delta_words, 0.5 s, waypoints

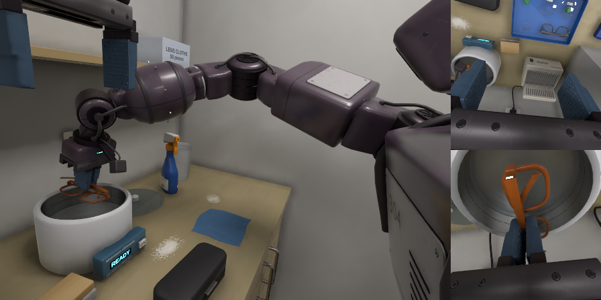R -297 242 518, -24 97 11, -39 1 -92, 6. L -142 5 243, 0 100 0, -39 0 -92, 94. Camera 415, 2 26 96, 100 -9 0

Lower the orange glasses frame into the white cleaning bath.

R right 3 down 61 near 4 close 6 L right 0
